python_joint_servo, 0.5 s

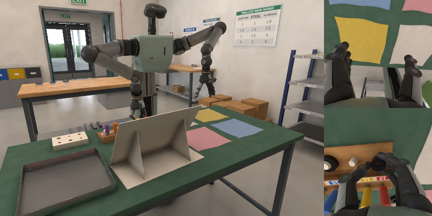R joints 85 60 -121 129 -60 -21 64, 330 -261 55, -1 5 -100, 1 100 5, 33, tips 0 -25 144, 23 7 147, 0 26 146, -23 12 147. L joints 124 40 -138 126 -56 7 -102, 427 229 195, 0 0 -100, 0 -100 0, 126, tips 0 76 145, 23 -74 147, 0 -74 147, -23 -74 147. Torso joints 829. Base. Camera 1500 -772 537, -82 49 -30, 51 86 0
right.servo_j([1.487, 1.039, -2.113, 2.246, -1.053, -0.374, 1.109])
right.gripper.move(0.033)
right.move_thumb(0.000, -0.025, 0.144)
right.move_index(0.023, 0.007, 0.147)
right.move_middle(0.000, 0.026, 0.146)
right.move_ring(-0.023, 0.012, 0.147)
left.servo_j([2.158, 0.697, -2.409, 2.202, -0.973, 0.118, -1.789])
left.gripper.move(0.126)
left.move_thumb(0.000, 0.076, 0.145)
left.move_index(0.023, -0.074, 0.147)
left.move_middle(0.000, -0.074, 0.147)
left.move_ring(-0.023, -0.074, 0.147)
torso.move(0.829)
base.move(0.000, 0.000, 0.000)

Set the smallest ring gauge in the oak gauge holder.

right.servo_j([1.474, 1.036, -2.114, 2.232, -1.040, -0.380, 1.095])
right.gripper.move(0.018)
right.move_thumb(0.000, -0.015, 0.142)
right.move_index(0.023, 0.006, 0.146)
right.move_middle(0.000, 0.018, 0.143)
right.move_ring(-0.023, 0.007, 0.146)
